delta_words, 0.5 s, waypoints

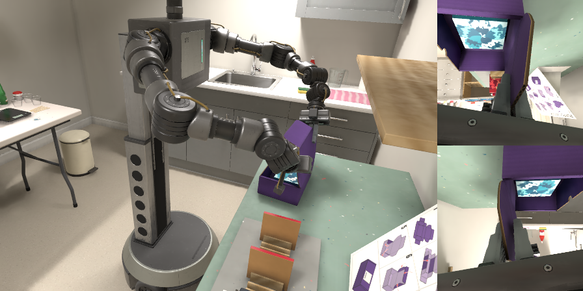R 285 472 795, 49 56 67, -86 22 45, 12. L 385 460 998, -19 69 -70, 86 -23 -45, 3. Base. Camera 1491, 2 45 89, 100 -5 0

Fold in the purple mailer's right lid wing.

R right 9 up 2 near 4 tipaway 3 tipleft 6 L right 10 up 3 near 5 tipaway 3 ccw 1 tipleft 5 close 3 B500500500
